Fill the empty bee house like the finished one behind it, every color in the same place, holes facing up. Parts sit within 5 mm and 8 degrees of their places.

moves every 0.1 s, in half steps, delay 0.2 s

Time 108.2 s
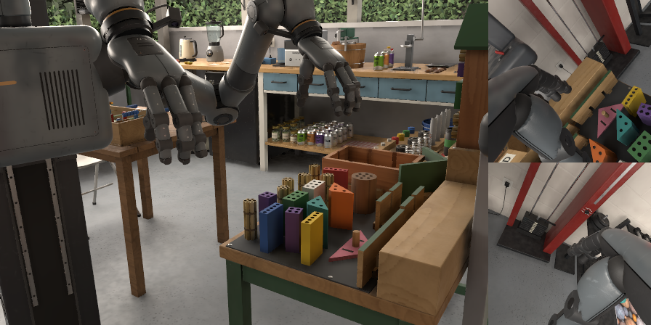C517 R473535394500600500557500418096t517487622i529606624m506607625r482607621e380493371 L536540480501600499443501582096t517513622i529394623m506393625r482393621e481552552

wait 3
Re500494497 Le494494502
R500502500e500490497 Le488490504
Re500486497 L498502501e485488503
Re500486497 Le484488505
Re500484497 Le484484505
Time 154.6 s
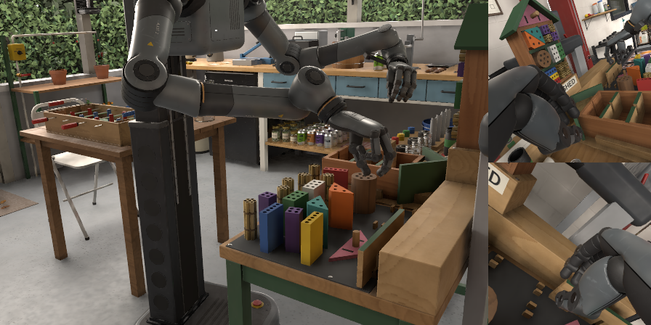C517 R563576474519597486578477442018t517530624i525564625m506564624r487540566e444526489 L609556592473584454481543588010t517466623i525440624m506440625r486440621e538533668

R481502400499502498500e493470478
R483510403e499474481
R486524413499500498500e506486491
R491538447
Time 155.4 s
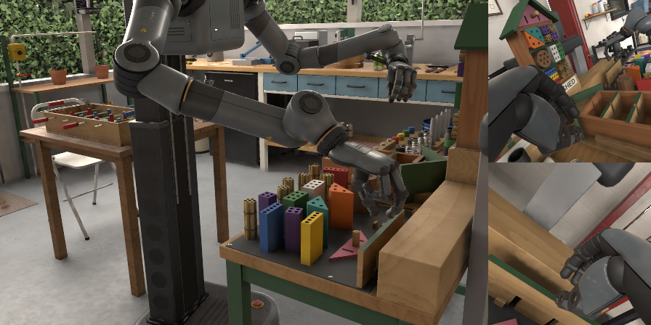C517 R557584441520597485578475442018t517530624i525564625m506564624r487540566e445522486 L609556592473585454481543588010t517466623i525440624m506440625r486440621e538533668

hold
R501518502
R502532503
R502534503 L500500500
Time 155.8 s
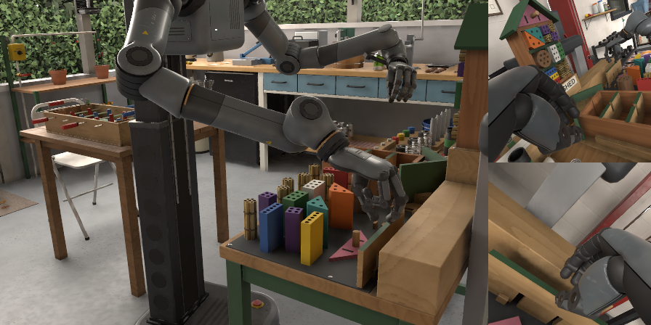C517 R558585441520597485577475442018t517530624i525564625m506564624r487540566e445523486 L609556592473585454481543588010t517466623i525440624m506440625r486440621e538533668

R500528500
R500518500
hold
hold
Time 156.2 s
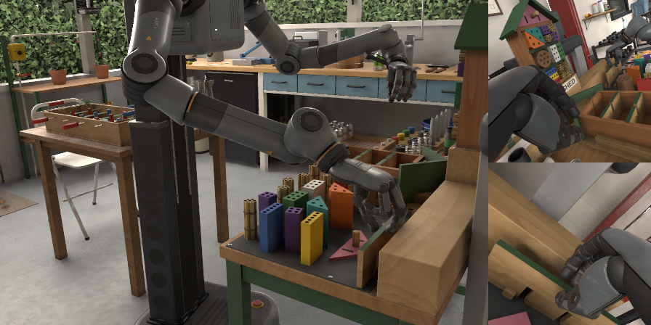C517 R558591442520597485577475442017t517530624i525564625m506562624r487540566e447527489 L609556593474584454481543588010t517466623i525440624m506440625r486440621e538533668

Rm500503502
Rt500503500i500496500m500501502
Rt500506500i499494500m500497501
Ri499494500m500496500
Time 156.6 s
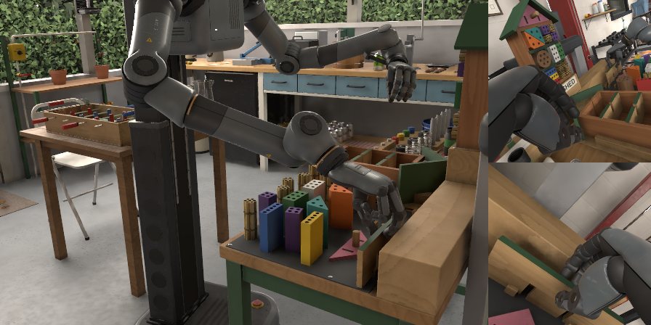C517 R558592442520597485577475442015t517530624i525563625m506561624r487540566e447527489 L609556592474584454481543588010t517466623i525440624m506440625r486440621e538533668

Rt500505500i499494500m500495500
Rt500501500i500498500m500499500
Rt501506498i500497499m500498499
Rt501510497i500496498m500497498r500500497
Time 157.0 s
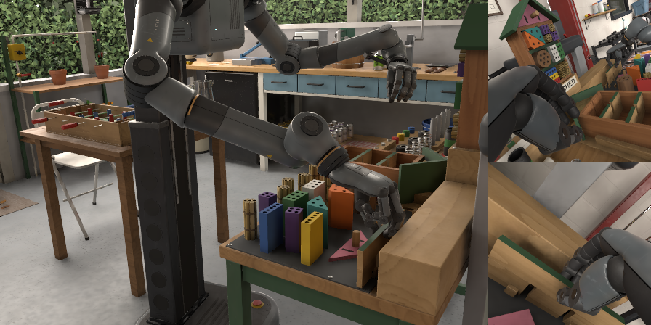C517 R558592442520597485577475442008t517534624i524558626m506558625r487540566e447527489 L609556592473585454481543588010t517466623i525440624m506440625r486440621e538533668

Rt501512496i500494497m500495497
Rr500500497
Ri499493498m500495498r500500497
R500496500r500500497
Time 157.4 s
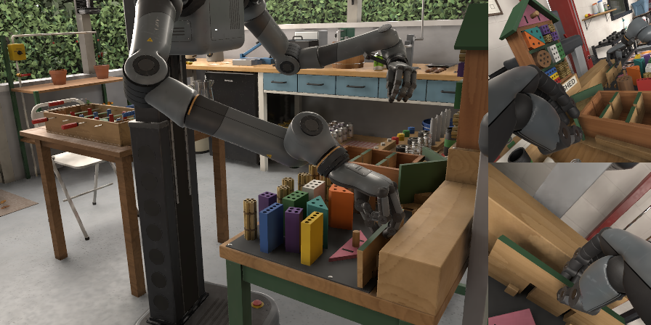C517 R558592442520597485577475442006t517535624i524557625m506558624r487540564e447527489 L609556592473585454481543588010t517466623i525440624m506440625r486440621e538533668

R499480498r500500497
R499458498
R499428498r500501497
R500406500e477450465
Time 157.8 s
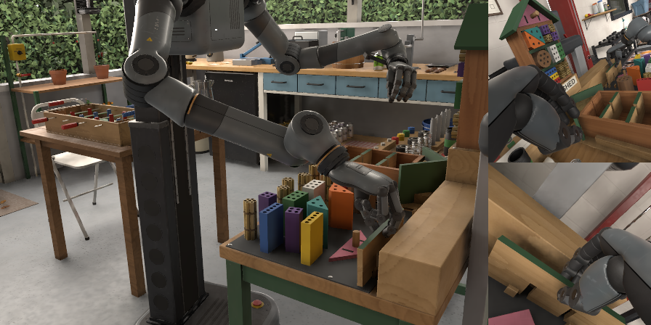C517 R558588442520597485577475442006t516535624i524557625m506558624r487540560e446525487 L609556592473585454481543588010t517466623i525440624m506440625r486440621e538533668

R500394503e478442464
R502400509r500501499e482446469
R510428540e491472484
R518462576500498500500e502500499
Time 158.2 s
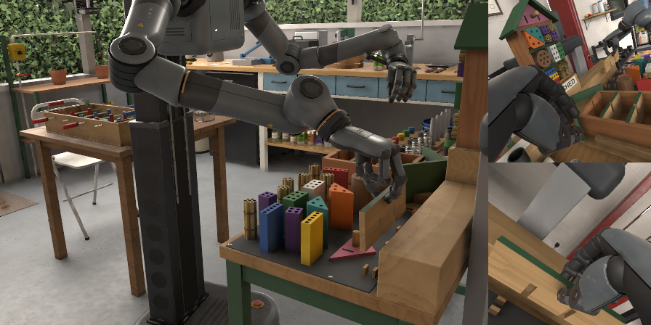C517 R558566442520597485577475442006t516535624i524557625m506557624r487541558e441514480 L609556592473585454481543588010t517466623i525440624m506440625r486440621e538533668

R524484594500488500500t502512497r500501499e505508504
R525496595500474500500
R521500586501468502500
R517502574501466502500
